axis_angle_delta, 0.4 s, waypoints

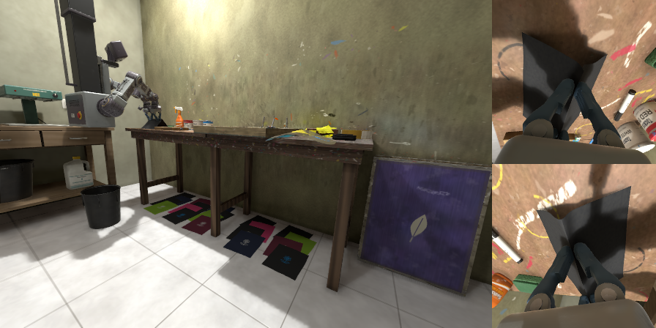R 455 -62 803, 20 0 -98, -98 0 -20, 2. L 455 53 804, 19 0 -98, 98 -1 19, 1. Base. Camera -572 -1565 770, 84 50 -20, 52 -85 3

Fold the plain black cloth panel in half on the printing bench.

right position: 1.8 -0.1 5.2; rotation: -0.03 -1.00 0.00 18.7; gripper: 0.5
left position: 1.7 0.0 5.3; rotation: -0.01 -1.00 0.01 18.9; gripper: 0.0
base: 0.0 0.0 0.0
